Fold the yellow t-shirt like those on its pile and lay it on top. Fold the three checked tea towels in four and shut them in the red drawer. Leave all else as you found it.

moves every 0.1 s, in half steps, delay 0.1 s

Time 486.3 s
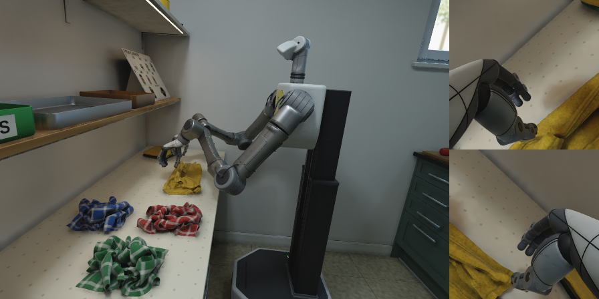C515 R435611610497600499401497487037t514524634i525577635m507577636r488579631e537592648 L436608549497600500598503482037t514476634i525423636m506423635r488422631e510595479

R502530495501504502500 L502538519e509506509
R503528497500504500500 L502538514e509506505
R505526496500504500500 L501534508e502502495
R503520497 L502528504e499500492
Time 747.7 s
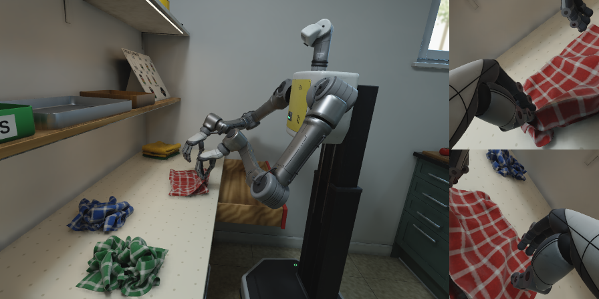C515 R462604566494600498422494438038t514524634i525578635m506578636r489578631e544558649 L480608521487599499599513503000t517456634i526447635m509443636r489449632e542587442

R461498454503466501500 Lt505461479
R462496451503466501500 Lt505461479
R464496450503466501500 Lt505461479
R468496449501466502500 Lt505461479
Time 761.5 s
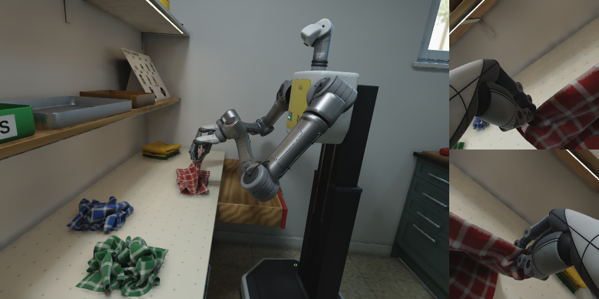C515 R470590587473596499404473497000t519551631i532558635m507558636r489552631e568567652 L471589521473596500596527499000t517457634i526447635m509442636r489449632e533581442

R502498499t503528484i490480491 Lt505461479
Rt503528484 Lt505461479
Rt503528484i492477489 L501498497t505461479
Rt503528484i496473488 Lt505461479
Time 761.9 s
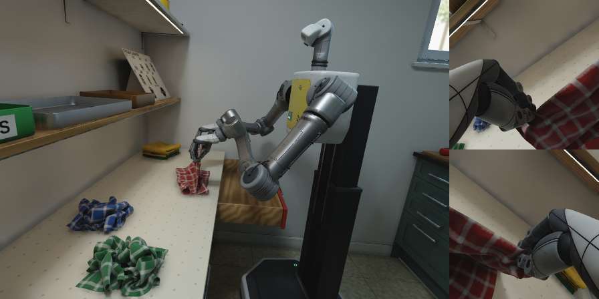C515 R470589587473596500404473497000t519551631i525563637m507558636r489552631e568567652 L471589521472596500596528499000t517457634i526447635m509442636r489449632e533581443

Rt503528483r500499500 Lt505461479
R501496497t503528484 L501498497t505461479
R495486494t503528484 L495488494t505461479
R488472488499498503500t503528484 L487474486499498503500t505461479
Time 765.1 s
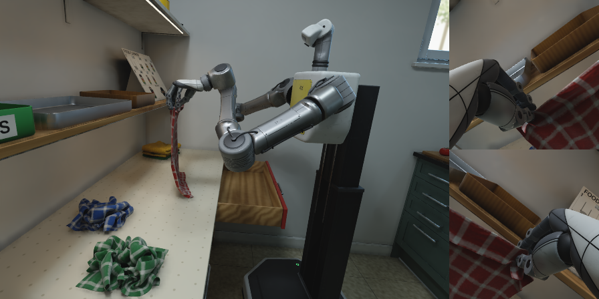C515 R445528566454588495412453491000t519551631i526562637m507558636r489551631e523545638 L450528497454589499589546503000t517456634i526446635m509442636r489449632e515550433

Rt503528484 Lt505462479 B447485487
Rt503528484 Lt505462479 B442484485
Rt503528484 Lt505462479 B438483484
Rt503528484 Lt505462479 B438483484
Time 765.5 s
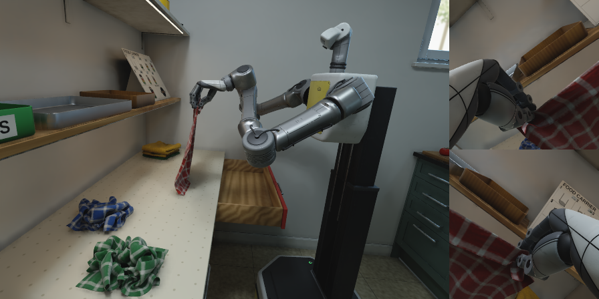C515 R471527581453588497412453494000t519551631i526562637m507558636r489551631e549545649 L473527512453588501588547499000t517456634i526447635m509442636r489449632e533550445

Rt503528484 Lt505462479 B440484485
Rt503528484 Lt505462479 B445485486
Rt503528484 Lt505462479 B452486488
Rt503528484 Lt505462479 B461489490
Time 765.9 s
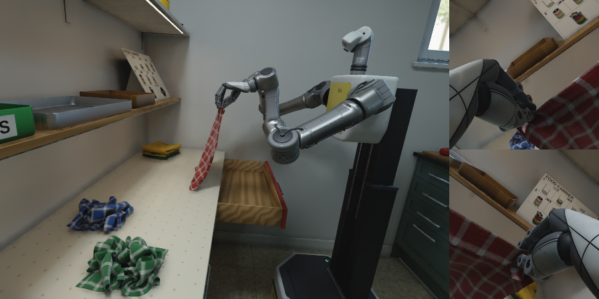C515 R499527596453588499412453498000t519551631i526562637m507558636r489551631e580545660 L498527527453588503588547495000t517456634i526447635m509442636r489449632e555550457

Rt503528484 Lt505462479 B471492492
Rt503528484 Lt505462479 B483495495
Rt503528484 Lt505462479
Rt503528484 Lt505462479
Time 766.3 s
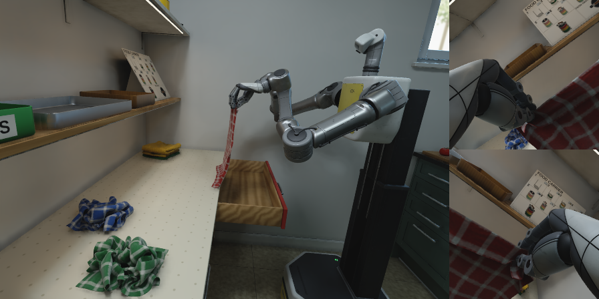C515 R514527603453588500412453500000t519551631i526562637m507558636r489551631e596546665 L511527534453588504588547493000t517456634i526447635m509442636r489449632e567550462

R497500503t503528484 Lt505462479
Rt503528484 Lt505462479
Rt503528484 Lt505462479
Rt503528484 Lt505462479
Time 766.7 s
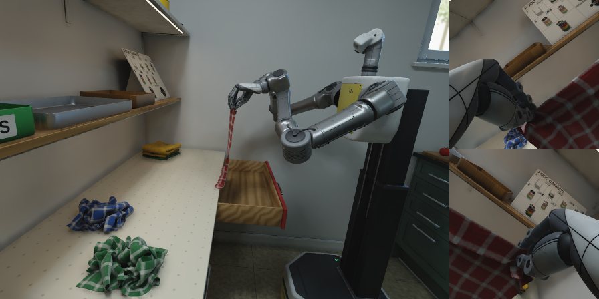C515 R512528603453588500412453500000t519551631i526562637m507558636r489551631e597545665 L510528534454588504588547493000t517456634i526447635m509442636r489449632e567550463

Rt503528484 Lt505462479
Rt503528484 Lt505462479
Rt503528484 Lt505462479
Rt503528484 Lt505462479
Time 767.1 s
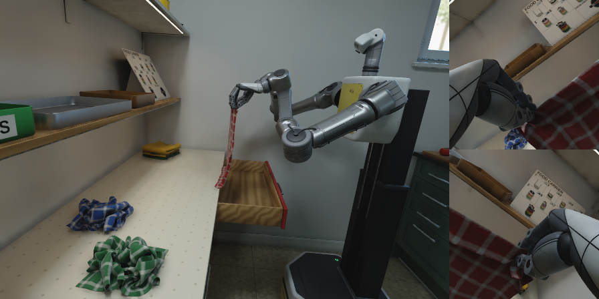C515 R513527603453588500412453500000t519551631i526562637m507558636r489551631e597545666 L510527534453588504588547493000t517456634i526447635m509442636r489449632e567550463

R504496498500500500500t503528484 L504498498500500500500t505462479
Rt503528484 Lt505462479
Rt503529484 Lt505462479
Rt503529484 L502500495t505462479
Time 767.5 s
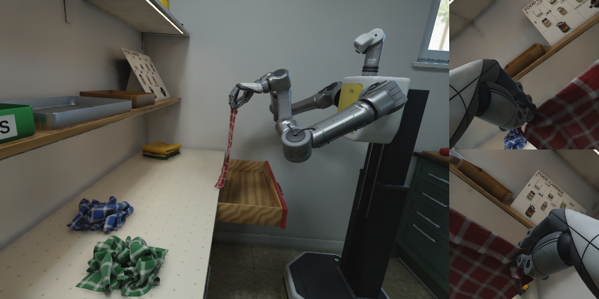C515 R513527602453588500412453500000t519551631i526562637m507558636r489551631e596545665 L510527534453588504588547493000t517456634i526447635m509442636r489449632e566550463

Rt503529483 Lt505462479
Rt503529483m498487493 Lt505462479
Rt503529483 Lt505462479
Rt503529483 Lt505462479
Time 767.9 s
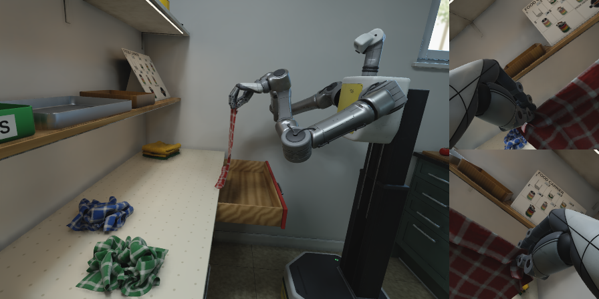C515 R513527602453588500412453500000t519551631i526562637m506558636r489551631e596545665 L510527534453588504588547493000t517456634i526447635m509442636r489449632e566550463

Rt503529483 Lt505462479
Rt503529484m501488494 Lt505462479
Rt503529484 Lt505462479
Rt503529484 Lt505462479
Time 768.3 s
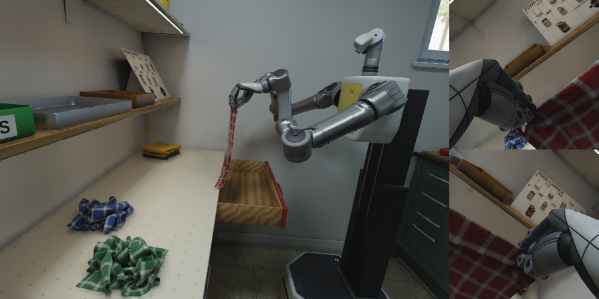C515 R513527602453588500412453500000t519551631i526562637m504557635r489551631e596545665 L510527534453588504588547493000t517456634i526447635m509442636r489449632e566550463

Rt503529483 Lt505462479
Rt503529483 Lt505462479
Rt503529483i494472487 Lt505462479
Rt503529483 Lt505462479
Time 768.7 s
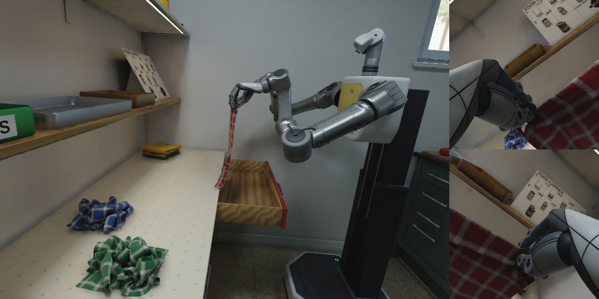C515 R513527602453588500412453500000t519551632i526563637m505557636r489551631e596545665 L510527534453588504588547493000t517456634i526447635m509442636r489449632e566550463

Rt503529483 Lt505462479
Rt503529483 Lt505462479
Rt503529483 Lt505462479
Rt503529483 Lt505462479
Rt503529483 Lt505462479
R504500498t503529483 L502500499t505462479
R503500492t503529483 L502500505t505462479
R502500490t503529483 L503500507t505462479
R501500493t503529483 Lt505462479
Rt503529483 Lt505462479
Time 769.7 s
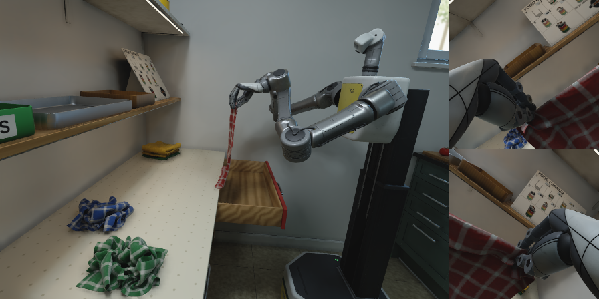C515 R513527601453588500412453500000t519551632i526562637m505557636r489551631e595545664 L510527535453588504588547494000t517456634i526447635m509442636r489449632e566550464

Rt503529483 Lt505462479
Rt503529483 Lt505462479
Rt503529483 Lt505462479 B498500500
Rt503529483 Lt505462479 B489499501
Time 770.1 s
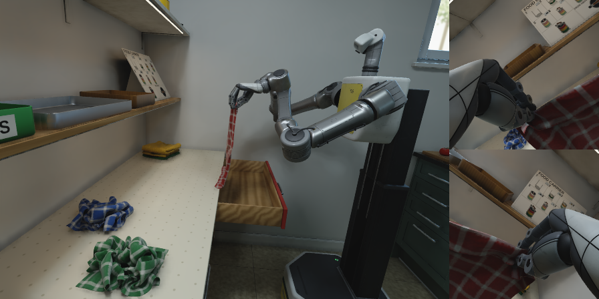C515 R513527601453588500412453500000t519551632i526562637m505557636r489551631e595546664 L510527535453588504588547493000t517456634i526447635m509442636r489449632e566550464

Rt503529483 Lt505462479 B476499503
Rt503529483 Lt505462479 B467498504
Rt503529483 Lt505462479 B469498504
Rt503529483 Lt505462479 B480499503
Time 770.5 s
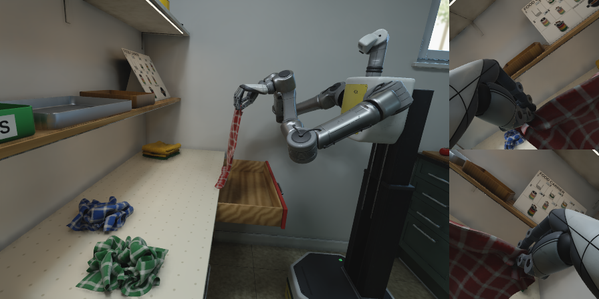C515 R521528600453588500412453500000t519551632i526562637m505557636r489551631e603545664 L519528534454589504588547494000t517456634i526447635m509442636r489449632e575550464

Rt503529483 Lt505462479
Rt503529483 Lt505462479
Rt503529483 Lt505462479
Rt503529483 Lt505462479
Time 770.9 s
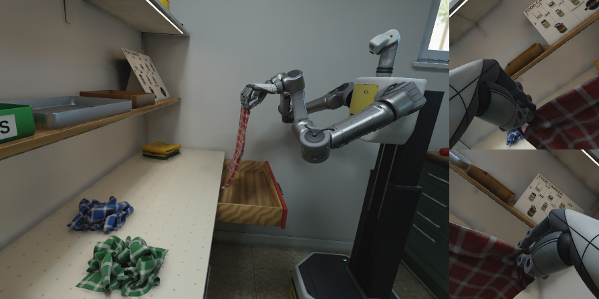C515 R526528599453588499412453499000t519551632i526562637m505557636r489551631e608546663 L524528534454588503588547494000t517456634i526447635m509442636r489449632e581550463

Rt503529483 Lt505462479
Rt503529483 Lt505462479
Rt503529483 Lt505462479
Rt503529483 Lt505462479
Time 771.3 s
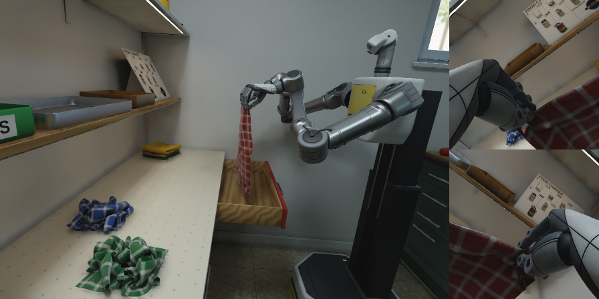C515 R527527599453588499412453499000t519551632i526562637m505557636r489551631e608545663 L525527534453588503588547494000t517456634i526447635m509442636r489449632e581550463

Rt503529483 Lt505462479
Rt503529483 Lt505462479
Rt503529483 Lt505462479
Rt503529483 Lt505462479
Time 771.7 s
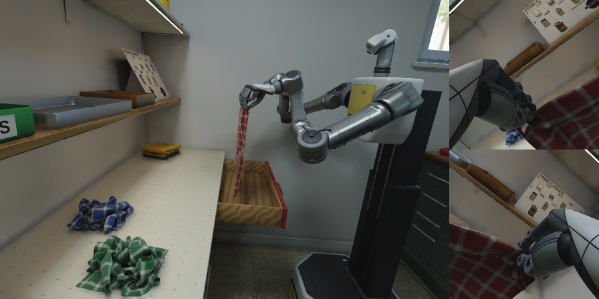C515 R526528599453588499412453499000t519551632i526562637m505557636r489551631e608546663 L524528534454588503588547494000t517456634i526447635m509442636r489449632e581550463

Rt503529483 Lt505462479
R500504500t503529483 L500504500t505462479
R496512502501500502500t503529483 L496512502501500502500t505462479
R494522505t503529483 L494522505t505462479
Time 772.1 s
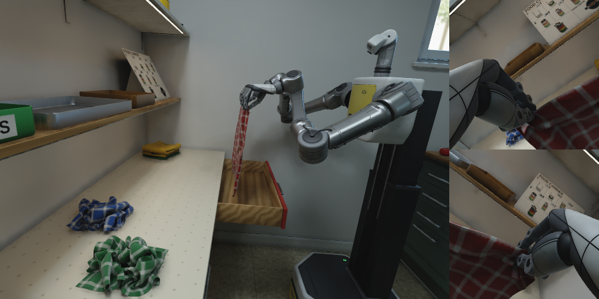C515 R526528599453588499412453499000t519551632i526562637m505557636r489551631e608546663 L524528534453588503588547494000t517456634i526447635m509442636r489449632e581551463

R493528508499500503500t503529483 L492528506499500503500t505462479
R493528510500502504500t503529483 L492530506500500504500t505462479
R493528510t503529483 L492528506500502504500t505462479
R494522505t503529483 L493522503t505462479
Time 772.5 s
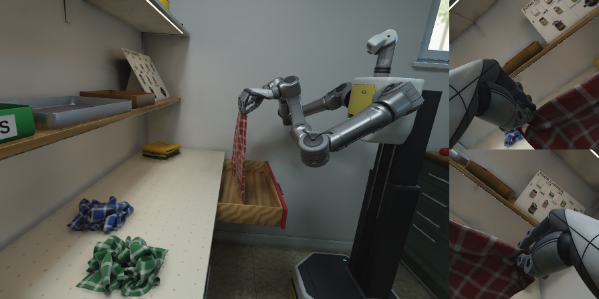C515 R524534601451587500413451500000t519551632i526562637m505557636r489551631e611550664 L522534535452587503587549494000t517456634i526447635m509442636r489449632e583554463

R497514503499500503500t503529483 L496516502501500502500t505462479
R500506500t503529483 L500508500t505462479
R502502499501500502500t503529483 Lt505462479
Rt503529483 Lt505462479
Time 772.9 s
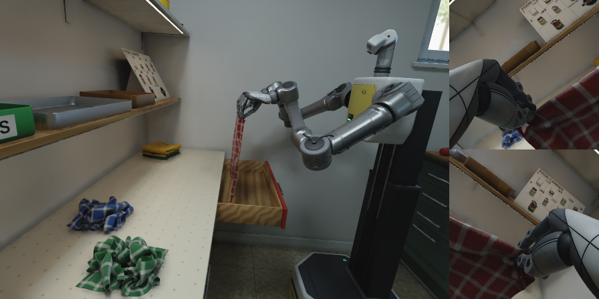C515 R523538603450587499413450500000t519551632i526562637m505557636r489551631e614553664 L520538536450587503587550494000t517456634i526447635m509442636r489449632e585556462

Rt503529483 Lt505462479
Rt503529483 Lt505462479
Rt503529483 Lt505462479 B502500500
Rt503529483 Lt505462479 B508500500
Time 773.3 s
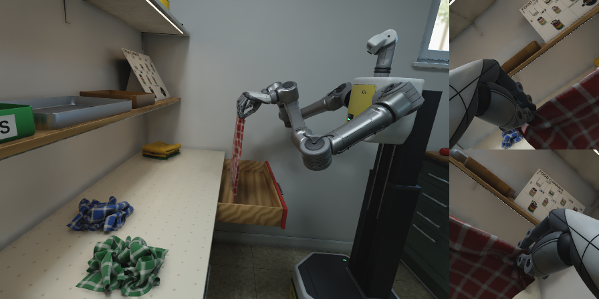C515 R523538603450587500413450500000t519551632i526562637m505557636r489551631e614553664 L520538536450587503587550494000t517456634i526447635m509442636r489449632e585556462

Rt503529483 Lt505462479 B518501500
Rt503529483 Lt505462479 B528501500
Rt503529483 Lt505462479 B536502499
Rt503529483 Lt505462479 B542502499
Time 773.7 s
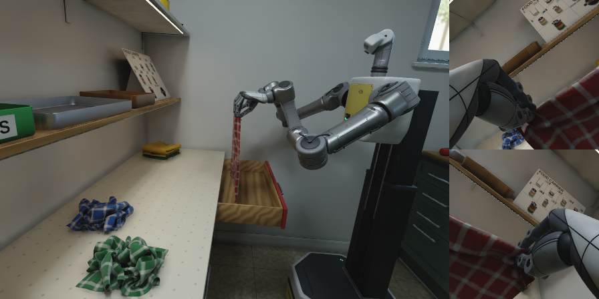C515 R516537603450586500414450500000t519551632i526562637m505557636r489551631e607553664 L514537536450587503586550494000t517456634i526447635m509442636r489449632e578556462

Rt503529483 Lt505462479 B547502500
Rt503529483 Lt505462479 B549502500
Rt503529483 Lt505462479 B548502500
Rt503529483 Lt505462479 B545502500
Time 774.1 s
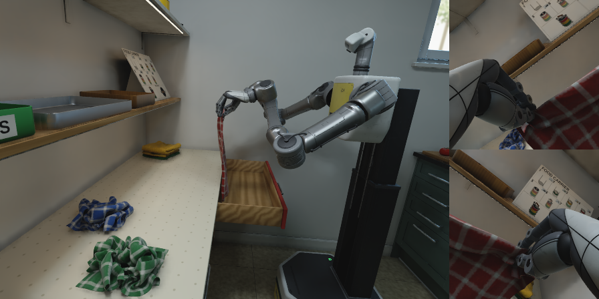C515 R496538603450587500413450500000t519551632i526562637m505557636r489551631e588553664 L493538536450587504587550494000t517456634i526447635m509442636r489449632e558556462

Rt503529483 Lt505462479 B540502499
Rt503529483 Lt505462479 B534501499
Rt503529483 Lt505462479 B525501500
Rt503529483 Lt505462479 B515501500
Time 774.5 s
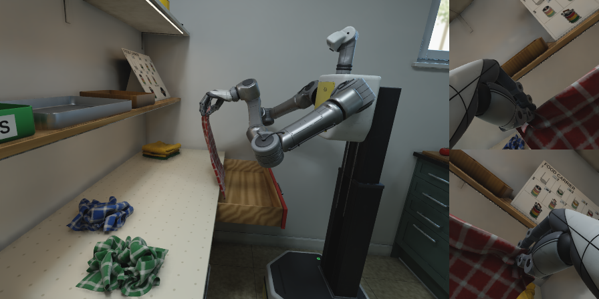C515 R478538603450587500413450500000t519551632i526562637m505557636r489551631e570553664 L476538537451587504587550494000t517456634i526447635m509442636r489449632e540556462

R508494499t503529483 Lt505462479
Rt503529483 Lt505462479
Rt503529483 Lt505462479
Rt503529483 Lt505462479
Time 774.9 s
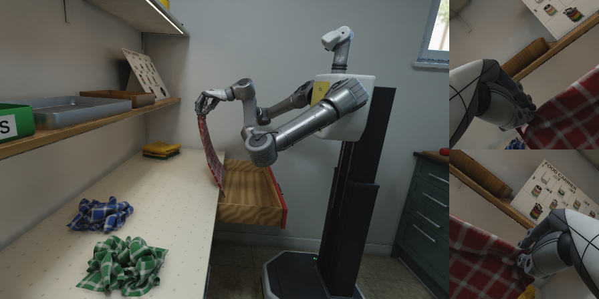C515 R475537603450587500413450500000t519551632i526562637m505557636r489551631e567553665 L473537537450587504586550494000t517456634i526447635m509442636r489449632e536556462

Rt503529483 Lt505462479
Rt503529483 Lt505462479
Rt503529483 Lt505462479
Rt503529483 Lt505462479
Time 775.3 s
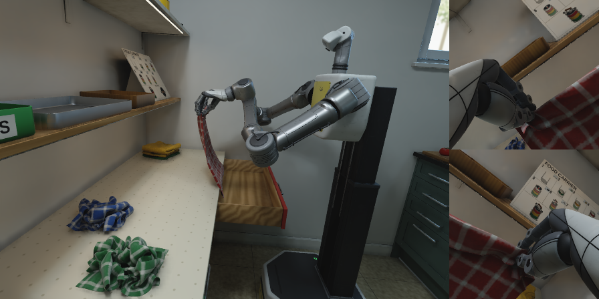C515 R474538603450587500413450500000t519551632i526562637m505557636r489551631e566553664 L472538537451587504587550494000t517456634i526447635m509442636r489449632e536556462

Rt503529483 Lt505462479
Rt503529483 Lt505462479
Rt503529483 Lt505462479
Rt503529483 Lt505462479
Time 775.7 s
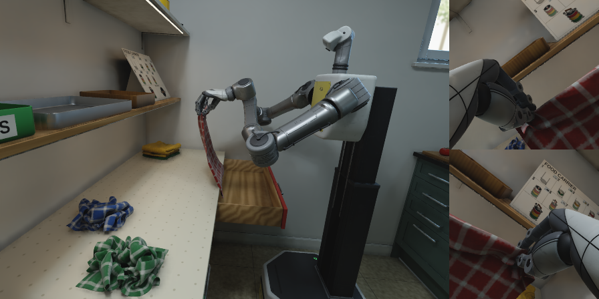C515 R475537603450587500413450500000t519551632i526562637m505557636r489551631e567553664 L472537537450587504586550494000t517456634i526447635m509442636r489449632e536556462

Rt503529483 Lt505462479
Rt503529483 Lt505462479
Rt503529483 Lt505462479
Rt503529483 Lt505462479
Rt503529483 Lt505462479
Rt503529483 Lt505462479
Rt503529483 Lt505462479
Rt503529483 Lt505462479
Rt503529483 Lt505462479
Rt503529483 Lt505462479
Rt503529483 Lt505462479
Rt503529483 Lt505462479
Rt503529483 Lt505462479
Rt503529483 Lt505462479
Rt503529483 Lt505462479
Rt503529483 Lt505462479
Rt503529483 Lt505462479
Rt503529483 Lt505462479
Rt503529483 Lt505462479
Rt503529483 Lt505462479
Rt503529483 Lt505462479
Rt503529483 Lt505462479
Rt503529483 Lt505462479
Rt503529483 Lt505462479
Rt503529483 Lt505462479
Rt503529483 Lt505462479
Rt503529483 Lt505462479
Rt503529483 Lt505462479
Rt503529483 Lt505462479
Rt503529483 Lt505462479
Rt503529483 Lt505462479
Rt503529483 Lt505462479
Rt503529483 Lt505462479
Rt503529483 Lt505462479
Rt503529483 Lt505462479
Rt503529483 Lt505462479
Rt503529483 Lt505462479
Rt503529483 Lt505462479
Rt503529483 Lt505462479
R501500497t503529483 L501500497t505462479
R495506498501500502500t503529483 L493508499501500502500t505462479
R484516499500500504500t503529483 L484518499500500504500t505462479
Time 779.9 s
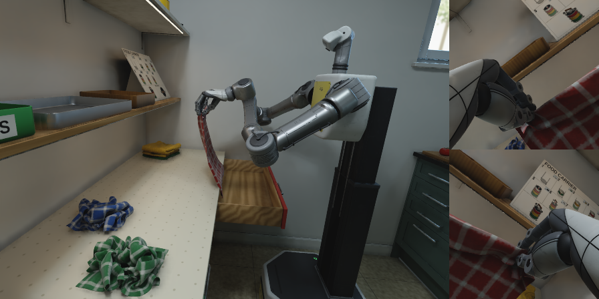C515 R475538603450587500413450500000t519551632i526562637m505557636r489551631e567553664 L472538537450587504587550494000t517456634i526447635m509442636r489449632e536556462

R473530499500500504500t503529483 L473528499501500506500t505462479
R464538499501500506500t503529483 L464538499501500506500t505462479
R460544499500500509500t503529483 L460544499501500508500t505462479
R459548501500500509500t503529483 L458548499501500508500t505462479
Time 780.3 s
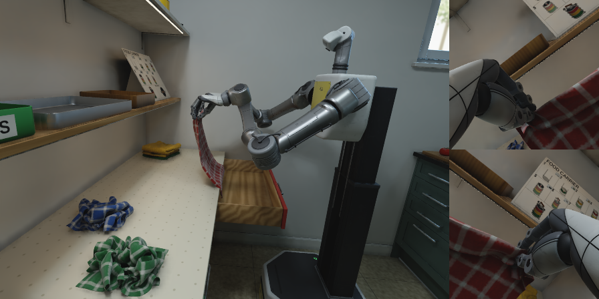C515 R469544603447585500415447500000t519551632i526562637m505557636r489551631e568557662 L466544537447585503585553494000t517456634i526447635m509442636r489449632e538559461

R456548500500500509500t503529483 L456550500501500508500t505462479e512514492
R456550500500502509500t503529483 L456548500502500510500t505462479
R458550499500500509500t503529483 L456550500502502510500t505462479
R458550499501500508500t503529483e500522476 L456552500501502508500t505462479
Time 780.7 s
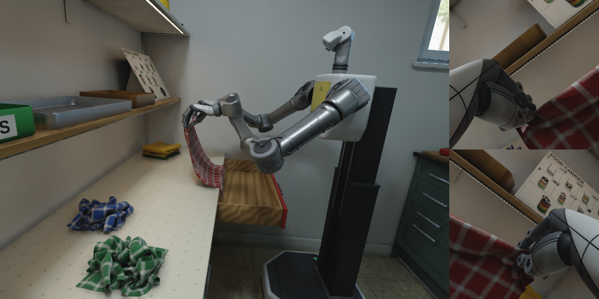C515 R458555604443582500418443501000t519551632i526562637m505557636r489551631e569564657 L456554537443582504582557494000t517456634i526447635m509442636r489449632e541562460

R457550502501500508500t503529483 L458550499501500508500t505462479
R457548502500500509500t503529483 L458548499501500508500t505462479
R456550500499500507500t503529483 L456550500501500508500t505462479
R456548500499500507500t503529483 L454550501t505462479e499504518
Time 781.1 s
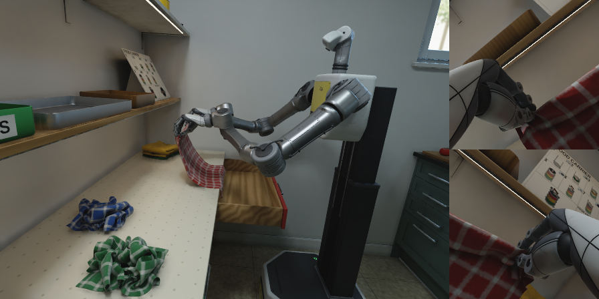C515 R448566604438579501421438500000t519551632i526562637m505557636r489551631e569568652 L446566538438579504579562494000t517456634i526447635m509442636r489449632e543565462

R454548501499500507500t503529483 L454550501501500506500t505462479e496500520
R454546501501500506500t503529483 L456546500501500508500t505462479
R459540501501500506500t503529483 L461542500t505462479
R465534501t503529483 L465536501502502504500t505462479
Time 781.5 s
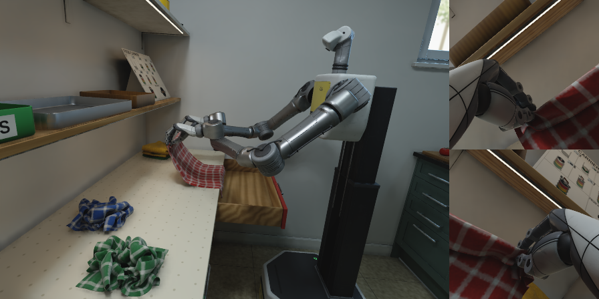C515 R438577604435576501424435500000t519551632i526562637m505557636r489551631e567573643 L435577538435576504576565494000t517456634i526447635m509442636r489449632e543566466

R476526500500500504500t503529483 L474524501502502504500t505462479
R485516500t503529483 L484514499t505462479
R493506499t503529483 L493506499t505462479
Rt503529483 L500500500501500502500t505462479
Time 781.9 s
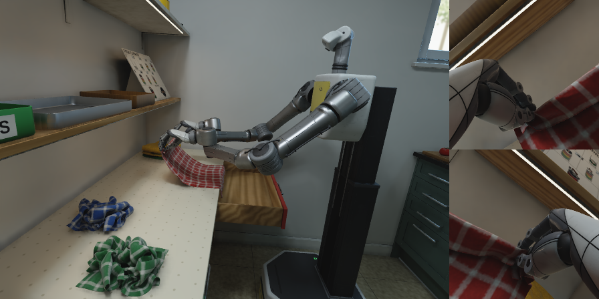C515 R431583605433575500425433500000t519551632i526562637m505557636r489551631e565575637 L429583538434575505575566494000t517456634i526447635m509442636r489449632e542566470

Rt503529483 Lt505462479
Rt503529483 Lt505462479
Rt503529483 Lt505462479
Rt503529483 Lt505462479
Rt503529483 L502496499t505462479
Rt503529483 Lt505462479
Rt503529483 L502496499t505462479
Rt503529483 Lt505462479
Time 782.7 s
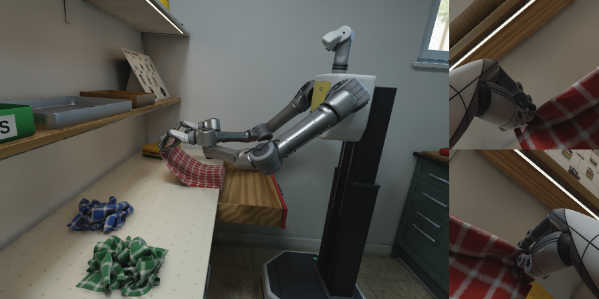C515 R431583604433574500426433500000t519551632i526562637m505557636r489551631e565575636 L428583539433574505574567494000t517456634i526447635m509442636r489449632e542567471

Rt503529483 Lt505462479
Rt503529483 Lt505462479
Rt503529483 Lt505462479
Rt503529483 Lt505462479
Rt503529483 Lt505462479
Rt503529483 Lt505462479
Rt503529483 Lt505462479
Rt503529483 Lt505462479
Rt503529483 Lt505462479
Rt503529483 Lt505462479
Rt503529483 Lt505462479
Rt503529483 Lt505462479
Rt503529483 Lt505462479
Rt503529483 Lt505462479
Rt503529483 Lt505462479
Rt503529483 Lt505462479
Rt503529483 Lt505462479
Rt503529483 Lt505462479
Rt503529483 Lt505462479
Rt503529483 Lt505462479
Rt503529483 Lt505462479
Rt503529483 Lt505462479
Rt503529483 Lt505462479
Rt503529483 Lt505462479
Rt503529483 Lt505462479
Rt503529483 Lt505462479
Rt503529483 Lt505462479
Rt503529483 Lt505462479
Rt503529483 Lt505462479
Rt503529483 Lt505462479
Rt503529483 Lt505462479
Rt503529483 Lt505462479
Rt503529483 Lt505462479
Rt503529483 Lt505462479
Rt503529483 Lt505462479
Rt503529483 Lt505462479
Rt503529483 Lt505462479
Rt503529483 Lt505462479
Rt503529483 Lt505462479
Rt503529483 Lt505462479
Rt503529483 Lt505462479
Rt503529483 Lt505462479
R509494500t503529483 L513494499t505462479
R519492502499500498500t503529483 L524488500501498497500t505462479
R530488504499498494500t503529483e507486534 L540482501499496494500t505462479
R539486504499496492500t503529483e510482546 L552480503499496492500t505462479
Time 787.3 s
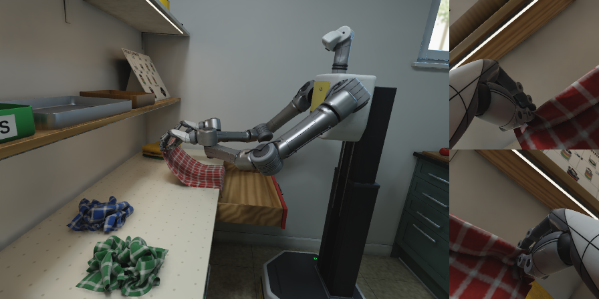C515 R432583605434575500425434500000t519551632i526562637m505557636r489551631e566575637 L430582539434575505575566495000t517456634i526447635m509442636r489449632e543567470

R546490505500496491500t503529483e514482546 L561482503500496491500t505462479e509508485
R552494503501496488500t503529483 L564486501499496489500t505462479
R554496502500498485500t503529483 L567490502498498486500t505462479
R555498501499500483500t503529483 L569492502499500483500t505462479
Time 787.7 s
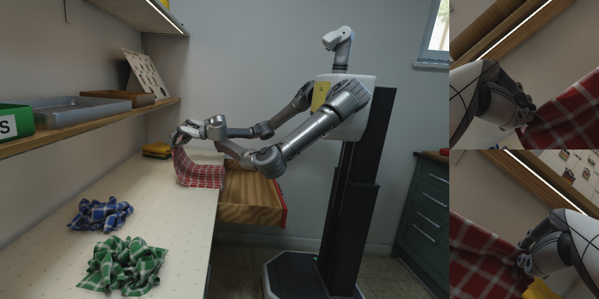C515 R442581606439579499421439498000t519551632i526562637m505557636r489551631e570572648 L443579540439579503579561497000t517456634i526447635m509442636r489449632e546570467

R556498503501500484500t503529483 L569492502499500483500t505462479e510508493
R558500502501500484500t503529483 L569496502499498483500t505462479e506506495
R557504500500500480500t503529483 L567504502498498481500t505462479
R555512501501500478500t503529483 L564512501497500479500t505462479
